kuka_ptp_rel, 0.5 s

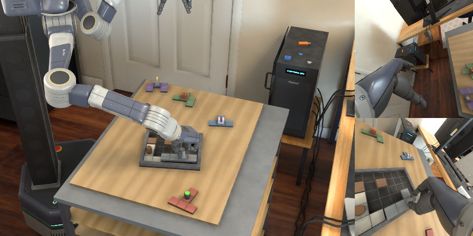R joints 86 78 -95 56 119 -62 -66, 443 -562 68, -1 5 -100, 91 42 2, 4, tips 15 32 124, 16 56 126, 7 45 64, -10 42 57, -22 41 52. L joints -63 72 45 95 -60 -98 -12, 506 14 294, 0 0 -100, -100 0 0, 96, tips 15 12 123, 21 -106 124, 4 -106 125, -13 -107 122, -28 -104 102. Torso joints 522. Base. Camera 231 -1713 1130, 13 78 -62, 99 -17 0

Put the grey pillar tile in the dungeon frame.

R: PTP_REL {A1 -0.21, A2 -0.19, A3 -0.03, A4 -0.12, A5 -0.12, A6 0.18, A7 0.03}
R: GRIP(0.0)
L: PTP_REL {A1 0.02, A2 0.01, A3 0.01, A4 -0.05, A5 0.01, A6 0.02, A7 0.01}
